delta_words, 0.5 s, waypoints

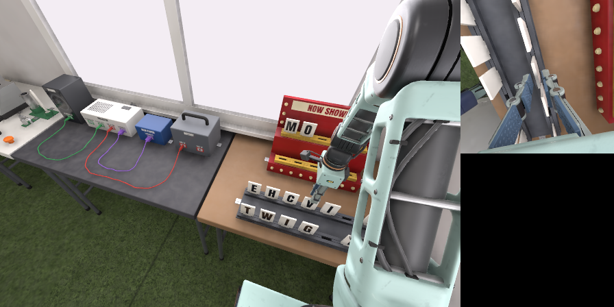R 303 641 386, 1 100 0, 32 -1 95, 20. Base. Camera 750, 0 74 68, 100 0 0

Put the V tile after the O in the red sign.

R down 23 near 1 tipaway 0 B500500500
